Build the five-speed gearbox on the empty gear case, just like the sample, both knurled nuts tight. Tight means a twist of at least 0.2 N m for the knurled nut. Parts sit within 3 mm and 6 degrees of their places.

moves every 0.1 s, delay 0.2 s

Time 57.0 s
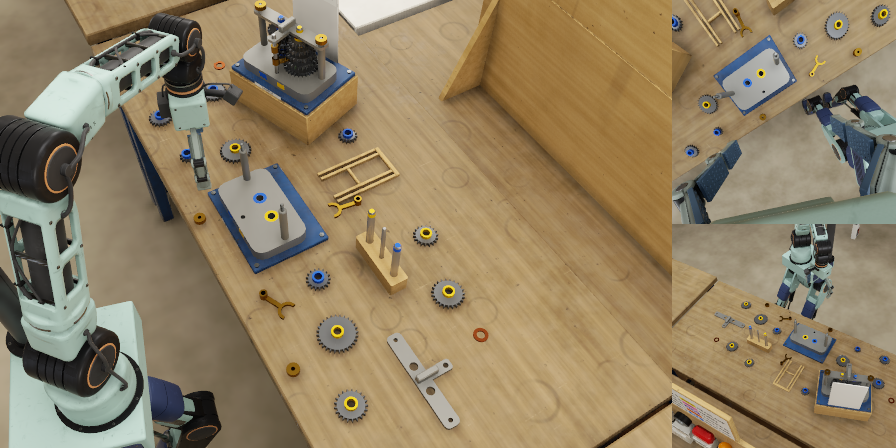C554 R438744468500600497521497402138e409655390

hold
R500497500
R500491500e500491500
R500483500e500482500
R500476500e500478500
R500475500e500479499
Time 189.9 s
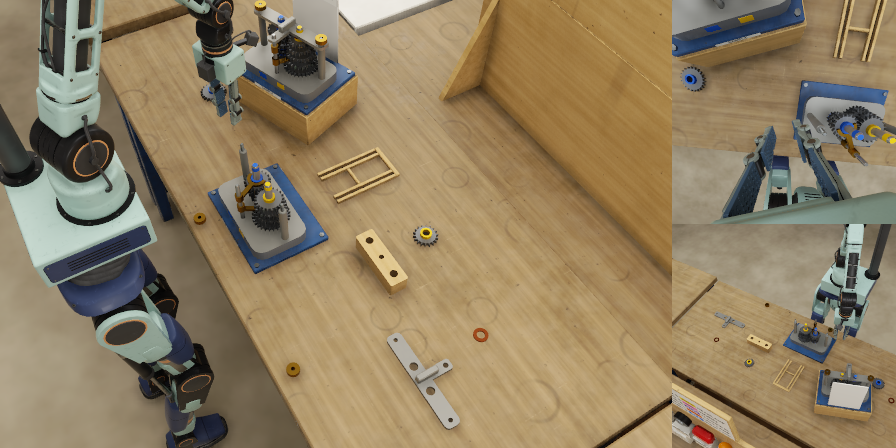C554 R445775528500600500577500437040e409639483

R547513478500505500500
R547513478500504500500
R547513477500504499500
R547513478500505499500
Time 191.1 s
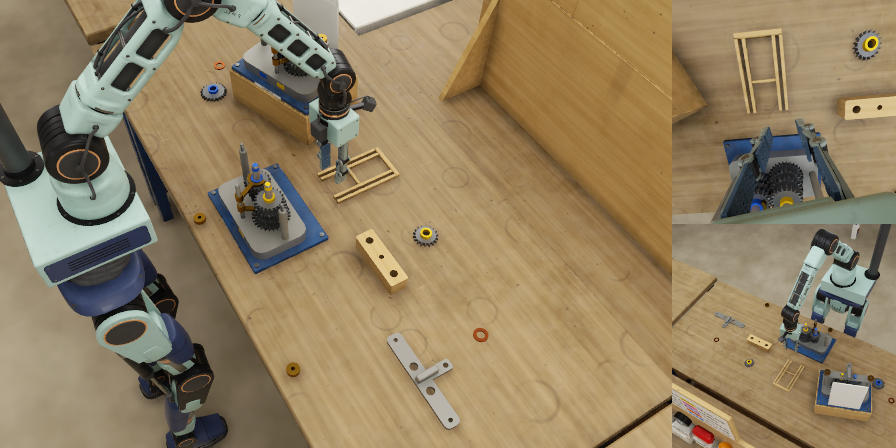C554 R509793498500600500562500421042e448660480

R547513477500505499500
R548513477500505499500
R548513478500505499500
R548514477500505499500
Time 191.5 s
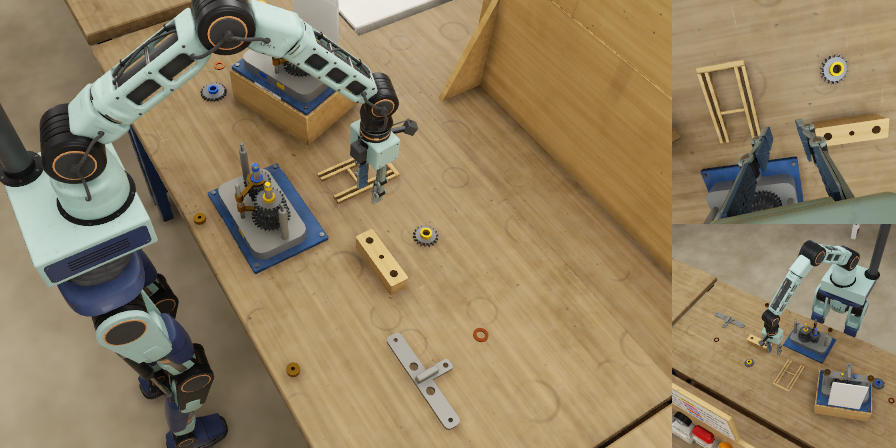C554 R530798488499600500556501417042e460673476

R547514478500504499500
R545513479500504499500
R538511483500504499500
R529508487
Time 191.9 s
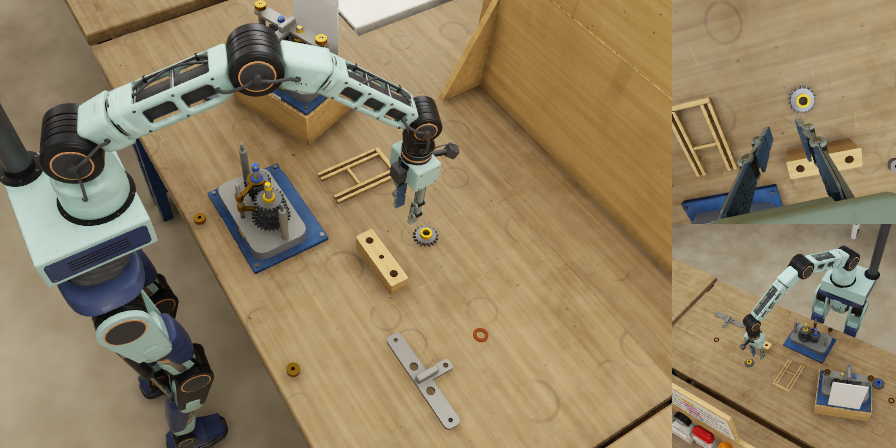C554 R547803480499600500551501414042e470693471

R515504494500501498500
R505501498
hold
hold
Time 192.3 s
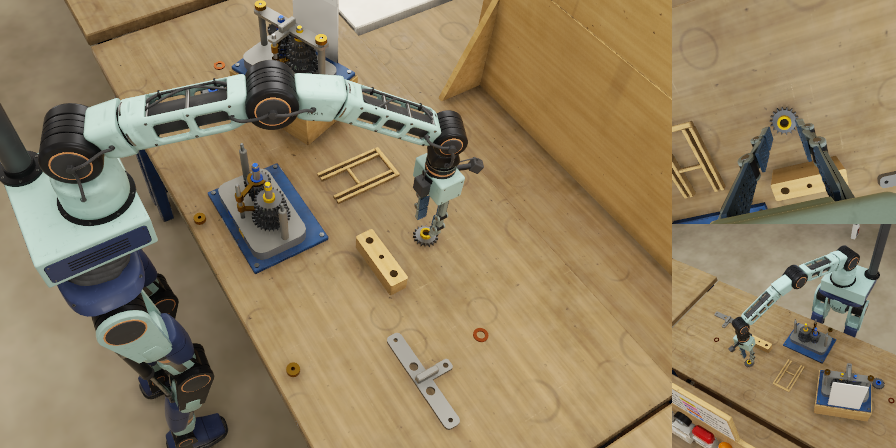C554 R555806476500600500549500413042e474703468

R500509500500500500500
R500517499
R500521499
R501517500
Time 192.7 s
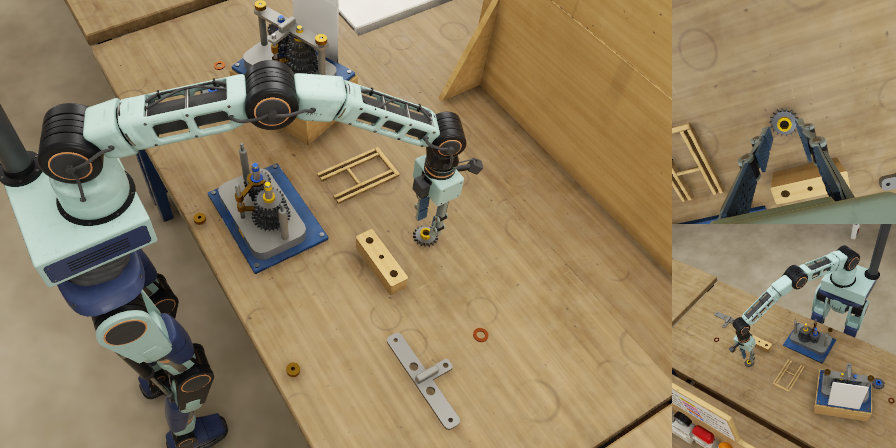C554 R555809476500600500549500413042e474706468

R500511500
R501505500
R500502500
hold
